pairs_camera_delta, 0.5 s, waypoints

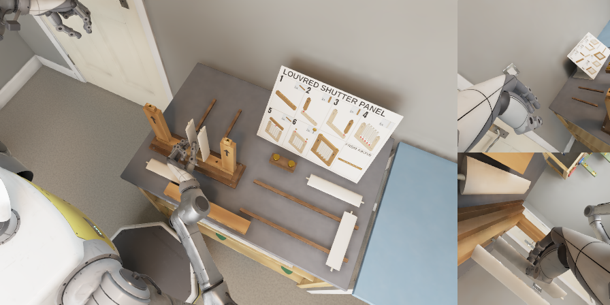R -133 -28 1047, 34 -87 37, -93 -26 25, 2, tips 17 39 134, 25 58 135, 6 56 136, -11 42 62. L -426 -355 892, 21 33 92, -79 61 -3, 15, tips 16 -33 134, 25 -64 136, 6 -64 135, -11 -41 63. Base. Camera 1100, -2 -42 -91

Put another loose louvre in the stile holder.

R: position x=+0 y=+4 z=+8 grip=-2 thumb thumb_x=-2 thumb_y=+17 thumb_z=-6 index index_x=-2 index_y=-8 index_z=-3 middle middle_x=+0 middle_y=-9 middle_z=-4 ring ring_x=+0 ring_y=+1 ring_z=+0 | L: position x=+0 y=+0 z=+0 grip=-1 thumb thumb_x=+0 thumb_y=+0 thumb_z=+0 index index_x=+0 index_y=+0 index_z=+0 middle middle_x=+0 middle_y=+0 middle_z=+0 ring ring_x=+0 ring_y=+0 ring_z=+0 | base forward=+0 left=+0 turn_left=+0.0
